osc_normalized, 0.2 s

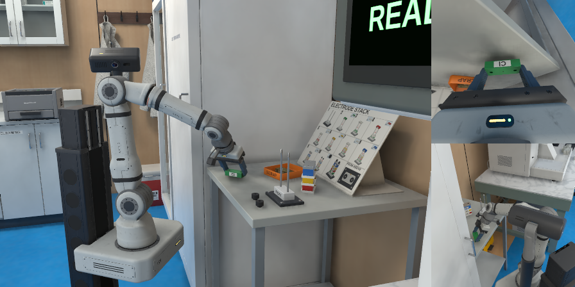R 387 187 32, 12 56 -82, -98 22 0, 71. Base. Camera 776 -1106 430, -33 92 -21, 94 34 -2

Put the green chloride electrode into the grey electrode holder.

[0.098, -0.075, 0.174, -0.003, 0.009, -0.118, -0.12, 0.000, 0.000, 0.000]
